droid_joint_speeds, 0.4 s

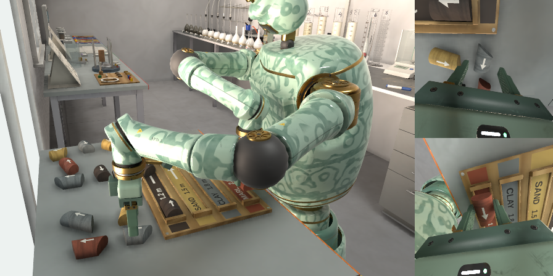R joints 112 -17 -100 108 -114 91 -4, 268 127 70, 0 1 -100, 98 21 0, 41. L joints 100 43 -91 91 119 -104 80, 573 245 57, -1 1 -100, 0 100 1, 66. Torso joints 197. Base. Camera 544 888 526, -19 -90 -39, -98 20 2

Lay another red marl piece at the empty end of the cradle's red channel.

[-0.03, -0.01, -0.05, 0.00, -0.04, -0.03, 0.03, 0.70, -0.04, 0.00, 0.00, 0.00, -0.04, 0.03, -0.01, 0.40, 0.000, 0.000, 0.000, 0.000]
